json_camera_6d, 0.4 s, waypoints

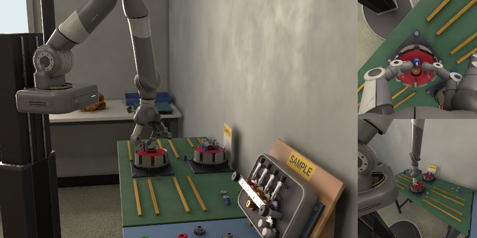R -138 110 1771, -6 95 31, 59 -22 78, 18, tips 0 -22 158, 30 123 158, 0 19 160, -30 124 158. Base. Camera 594, -1 -98 -22
{"arm": {"position": [-0.138, 0.110, 1.771], "rotation": [-0.804, -0.226, 0.550, 0.592, -0.217, 0.776], "gripper": 0.018, "thumb": [0.000, -0.022, 0.158], "index": [0.030, 0.123, 0.158], "middle": [0.000, 0.019, 0.160], "ring": [-0.030, 0.124, 0.158]}, "base": [0.000, 0.000, 0.000]}

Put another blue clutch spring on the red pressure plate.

{"arm": {"position": [-0.138, 0.104, 1.770], "rotation": [-0.805, -0.209, 0.555, 0.592, -0.213, 0.778], "gripper": 0.018, "thumb": [0.000, -0.021, 0.158], "index": [0.030, 0.124, 0.157], "middle": [0.000, 0.020, 0.160], "ring": [-0.030, 0.126, 0.156]}, "base": [0.000, 0.000, 0.000]}
